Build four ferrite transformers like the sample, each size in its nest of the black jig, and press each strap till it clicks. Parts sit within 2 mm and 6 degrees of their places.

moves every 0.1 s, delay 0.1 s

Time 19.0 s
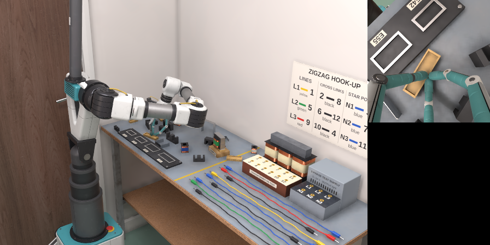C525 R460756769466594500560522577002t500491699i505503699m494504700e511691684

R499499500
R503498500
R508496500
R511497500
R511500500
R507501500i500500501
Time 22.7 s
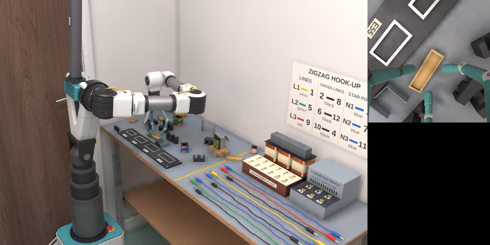C525 R463754767500600500567500575053t500467700i529516699m472516700e510680692

R499506500500501499500
hold
hold
hold
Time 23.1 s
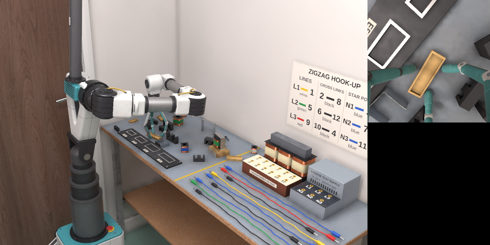C525 R462757767500600500568500574053t500467700i529516699m472516700e510682692

Rt500503500i497499500m503498500
Rt500502501
Rt500502501m503498500
Rt500503500i498498500m504498500
Rt500504500i498498501
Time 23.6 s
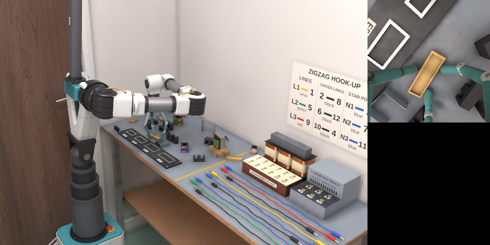C525 R462757767500600500568500574047t500470700i526515699m475514700e510682693

Rt500504500i498498501m503499500
Rt500504500i497498500
Rt500504500
Rt500505499
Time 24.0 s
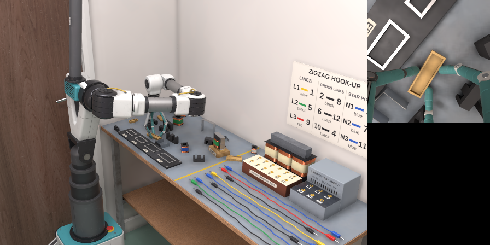C525 R462757767500600500568500574039t500475700i523513700m478513700e510682693

Rt500506499i496498500m501498500
Ri495497499
Rt500506499m502496499
Ri497496499m502495499
Ri498495499
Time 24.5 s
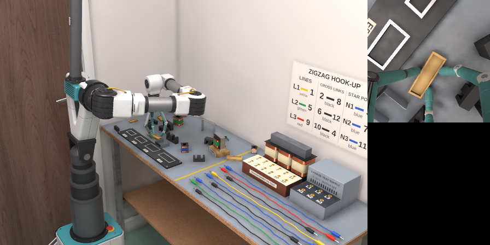C525 R462757767500600500568499574036t500477700i521514700m478513700e510682693

hold
hold
R498496500
R499489499
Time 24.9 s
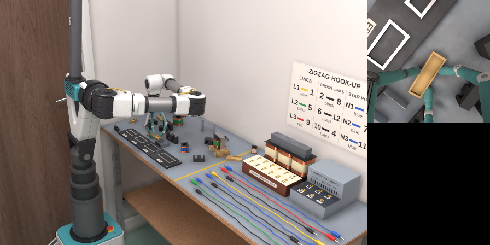C525 R462757767500600500568500574036t500477700i521513700m478513700e510682693

R500481494
R503475485500501499500e506484485
R507474474500502499500
R510477464500503498500
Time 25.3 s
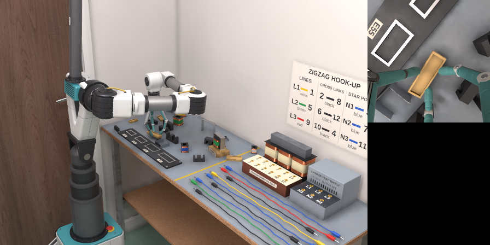C525 R463751764501600500568499573036t500477700i521513700m478513700e512677689

R513482456501504498500
R514488449501505497500
R516492445501506497500
R517495441501506497500
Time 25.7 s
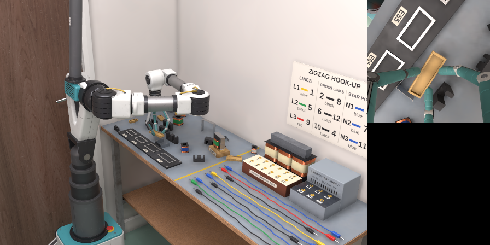C525 R467746752503600502571497570036t500477700i521513700m478513700e514675677

R517497440501506497500
R517499440501507496500
R517501441501506496500e489496424
R516502444501506497500
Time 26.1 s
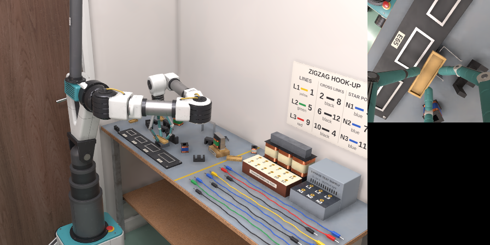C525 R474745732507600503575493565036t500477700i521513700m478513700e514674654

R515503447501505497500
R513504451
R511507460500502498500
R507511472
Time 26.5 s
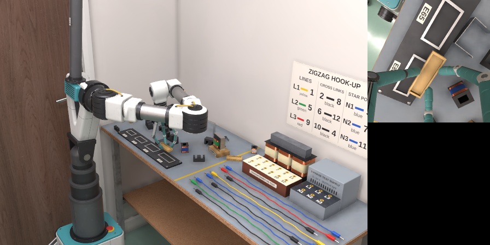C525 R480746714511599505579489560036t500477700i521513700m478513700e508673631

R504511484499501499500
hold
hold
hold
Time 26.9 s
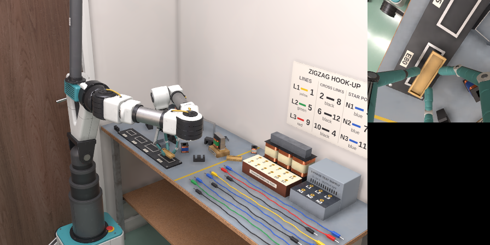C525 R482750707512599504579488560036t500477700i521513700m478513700e504674621

hold
R498501500
R497503500
R497505500500500501500
R497506500500499501500
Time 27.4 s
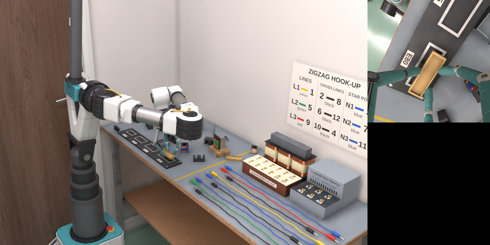C525 R482751707512599504580488559036t500477700i521513700m478513700e504675621

R497505500
R498504501
R498503501
R498503501
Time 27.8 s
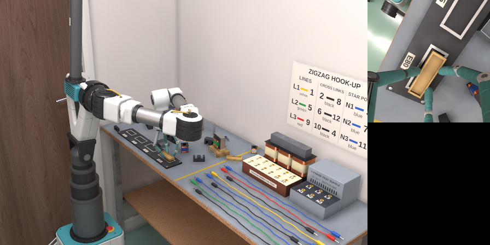C525 R481753707511599504579489560036t500477700i521513700m478513700e504675621

hold
R497500500
R496500501m501499500
R496500501t500504499m502499499
